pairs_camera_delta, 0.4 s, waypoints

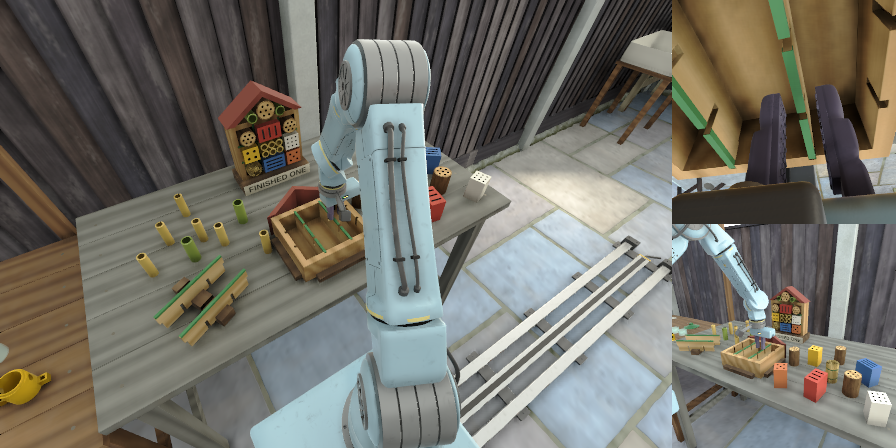R -10 -26 867, -1 67 74, 85 -39 36, 19. Base. Camera 716, 0 -67 -74

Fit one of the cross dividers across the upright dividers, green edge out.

position x=-118 y=+57 z=-80 rotation rx=-0.2 ry=+18.0 rz=+19.9 grip=+5
